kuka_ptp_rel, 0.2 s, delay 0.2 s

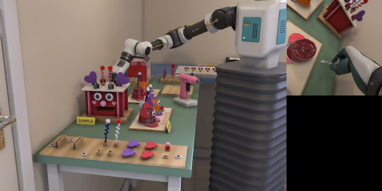R joints -8 69 105 58 -50 -11, 445 -505 59, 6 -26 -96, 92 38 -5, 0, tips 15 37 124, 16 58 125, 7 44 66, -10 42 58, -21 41 53. Torso joints 360. Base. Camera 1385 694 434, -66 -71 -27, -73 68 0

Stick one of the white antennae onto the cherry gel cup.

PTP_REL {A1 5.95, A2 -10.71, A3 0.60, A4 -15.20, A5 -14.75, A6 8.94}
GRIP(0.3)
SET_thumb({thumb_x -0.9, thumb_y 3.2, thumb_z -0.9})
SET_index({index_x 0.0, index_y -3.0, index_z -1.0})
SET_middle({middle_x 0.0, middle_y 1.0, middle_z -2.1})
SET_ring({ring_x 0.1, ring_y 0.9, ring_z -2.0})
